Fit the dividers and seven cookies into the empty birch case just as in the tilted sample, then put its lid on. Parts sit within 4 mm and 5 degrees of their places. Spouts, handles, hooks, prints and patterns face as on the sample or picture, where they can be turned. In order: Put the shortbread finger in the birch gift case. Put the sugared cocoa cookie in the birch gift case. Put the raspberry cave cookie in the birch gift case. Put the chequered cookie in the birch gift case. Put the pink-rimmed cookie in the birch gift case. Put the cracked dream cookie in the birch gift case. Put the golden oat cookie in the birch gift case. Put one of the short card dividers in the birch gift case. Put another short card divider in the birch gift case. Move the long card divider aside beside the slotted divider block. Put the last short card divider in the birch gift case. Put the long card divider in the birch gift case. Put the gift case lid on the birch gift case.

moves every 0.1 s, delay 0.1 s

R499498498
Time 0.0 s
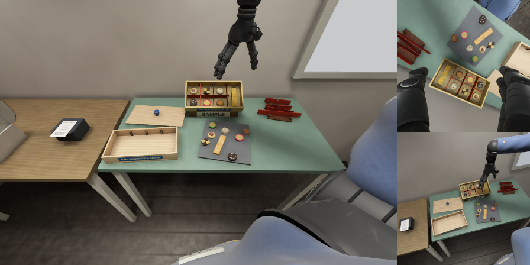C546 R539577411500600500409500459153t500408677i515590678m485590678e616464334

B495498498
B484492492
R502498497 B470486484
B459481479
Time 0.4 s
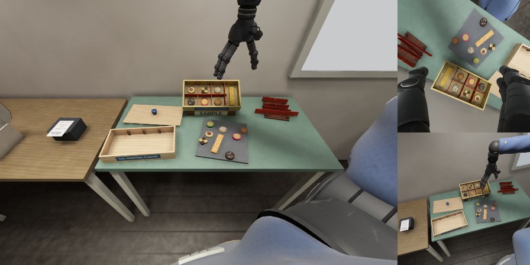C546 R540577410500600500409500459153t500408677i515590678m485590678e619464332

B455480477
B459482479
B470487485
B486493492
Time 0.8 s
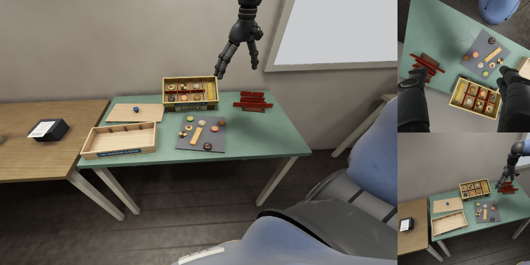C546 R538577411499600500409499459153t500408677i515590678m485590678e614464336

hold
hold
hold
hold
